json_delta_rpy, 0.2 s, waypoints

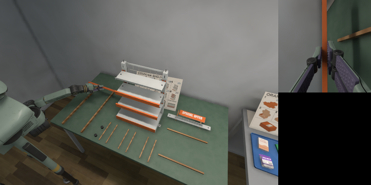R 812 -30 876, 79 -48 -37, -41 2 -91, 10. Base. Camera 58 -803 1796, 64 31 -70, 42 -91 -2

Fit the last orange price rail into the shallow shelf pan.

{"arm": {"position": {"x": -44.5, "y": -34.2, "z": 33.0}, "rotation": {"roll": -0.4, "pitch": 5.7, "yaw": -3.0}, "grip": 0.00}, "base": {"forward": 0.0, "left": -0.1, "turn_left": 0.0}}
